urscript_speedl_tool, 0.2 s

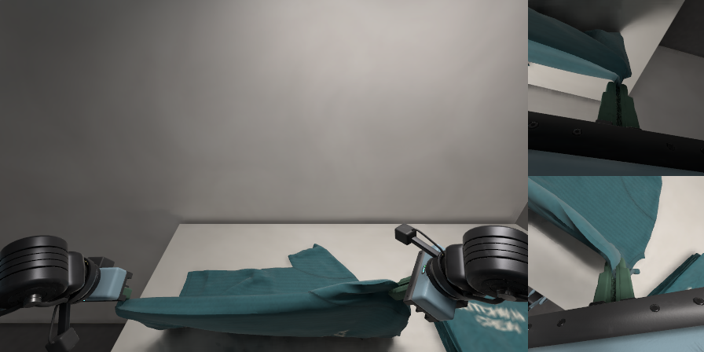R 269 407 309, -16 87 46, 61 -28 74, 3. L -297 428 320, 6 87 49, -100 6 2, 3. Base. Head 0 26. Camera 1471, 0 43 90, 100 0 0

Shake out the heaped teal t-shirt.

speedl(in_tool([-0.138, -0.188, 0.049, 0.29, -0.32, -0.15]), a=5) # right
rq_move(243) # right
speedl(in_tool([0.216, 0.017, 0.044, -0.07, 0.44, 0.02]), a=5) # left
rq_move(255) # left
set_base([0.000, 0.000, 0.00])
set_head([0.00, 0.00])
